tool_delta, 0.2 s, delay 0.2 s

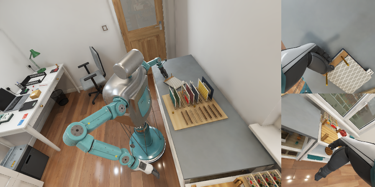R -136 913 266, 0 100 0, 93 0 -38, 96, tips 15 -12 123, 21 106 124, 4 106 125. L 116 1033 1330, 47 45 -76, 19 -89 -41, 12, tips 15 -33 124, 22 -61 125, 4 -60 125. Base. Camera 1076, -14 68 72, 98 20 0

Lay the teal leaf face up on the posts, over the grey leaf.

R500500500 L499504473500500500501t500500500i500499500m500500500 B500500500
